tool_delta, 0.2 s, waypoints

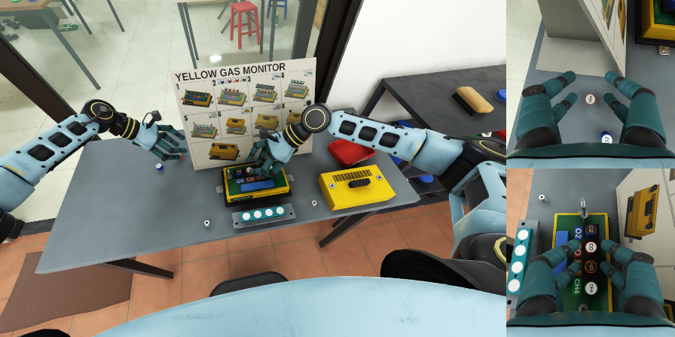R 9 477 328, -66 74 -13, -19 0 98, 29, tips 19 -22 131, 19 22 131, -19 23 131, -19 -22 131. L -250 495 419, 64 75 19, 28 0 -96, 39, tips 19 27 132, 19 -28 131, -19 -28 131, -19 29 131. Base. Head -11 56. Camera 551, 0 83 56, 100 0 0

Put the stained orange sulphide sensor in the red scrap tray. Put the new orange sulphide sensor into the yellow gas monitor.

R500500500500500500500i500500500m500500500r500500500 L489501511500500500491t500495499i500508499m500508499r500492499 B500500500
